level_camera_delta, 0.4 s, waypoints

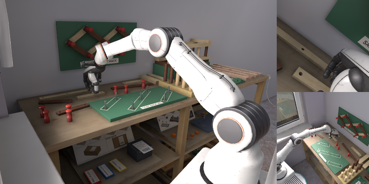R -261 420 1146, 0 100 2, -60 -2 80, 21, tips 24 37 155, 24 96 157, 8 61 106, -14 57 94, -30 55 85. Base. Camera 444, 1 34 94, 100 -3 0

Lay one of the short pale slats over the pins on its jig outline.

R501528500500500501500t500500500i500500500m500500500r500501500l500500500
